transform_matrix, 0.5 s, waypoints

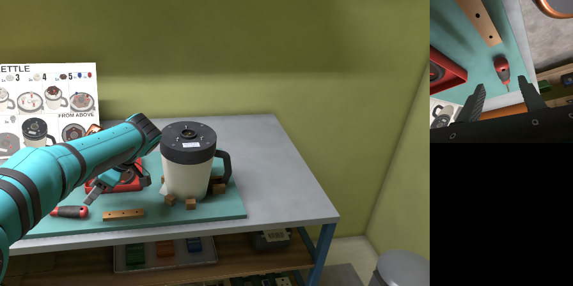R 420 -245 104, 34 46 -82, -81 59 0, 55. Base. Camera -412 10 811, 67 -51 -54, -57 -82 7
matrix: -0.483 -0.809 0.335 0.420 -0.662 0.588 0.465 -0.245 -0.573 0.003 -0.820 0.104; gripper: 0.055
base: 0.000 0.000 0.000

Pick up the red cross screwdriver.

matrix: -0.445 -0.798 0.406 0.436 -0.592 0.602 0.535 -0.220 -0.672 -0.002 -0.741 0.086; gripper: 0.052
